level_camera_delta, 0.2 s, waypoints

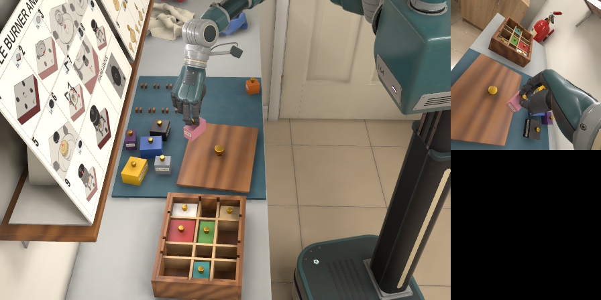R -81 913 1058, -1 100 -2, -28 -2 -96, 4, tips 15 38 124, 24 56 126, 6 58 125, -10 40 60, -20 38 56. Base. Camera 1043, 0 70 72, 100 0 0

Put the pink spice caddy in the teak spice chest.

R497498446499520500496t501509497i499496498m500495498r500500499l501501500 B500500500
